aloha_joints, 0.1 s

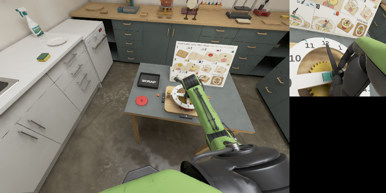R joints 13 33 100 -95 61, 499 -429 80, 0 0 -100, 45 -90 0, 9, tips 18 30 106, 18 64 108, 6 44 69, -10 40 61. Torso joints 771. Base. Camera 122 -21 669, 59 -17 -79, -27 -96 0
[0.235, 0.569, 1.741, -1.666, 1.062, 0.09, 0.018, 0.030, 0.106, 0.018, 0.064, 0.108, 0.006, 0.044, 0.069, -0.010, 0.040, 0.061, 0.771, 0.000, 0.000, 0.000]

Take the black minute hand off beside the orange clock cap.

[0.245, 0.573, 1.753, -1.690, 1.064, 0.00, 0.018, 0.037, 0.103, 0.019, 0.056, 0.105, 0.006, 0.044, 0.066, -0.010, 0.040, 0.059, 0.771, 0.000, 0.000, -0.001]
